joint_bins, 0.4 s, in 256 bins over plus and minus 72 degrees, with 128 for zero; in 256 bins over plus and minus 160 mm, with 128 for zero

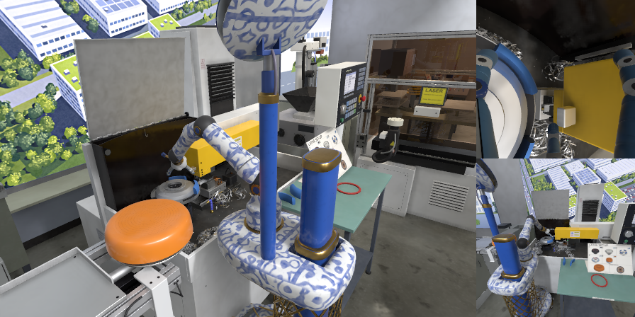R joints -3 50 -8 83 95 -28 -4, 752 -159 284, 59 -55 -58, -38 -83 40, 142, tips 0 -82 147, 71 41 147, -72 37 147. Torso joints 558. Base. Camera -492 809 947, 59 -71 -38, -78 -63 -4

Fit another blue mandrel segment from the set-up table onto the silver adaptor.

120 106 120 175 84 126 180 255 128 128 128 128 128 128 128 128 128 128 128 128 128
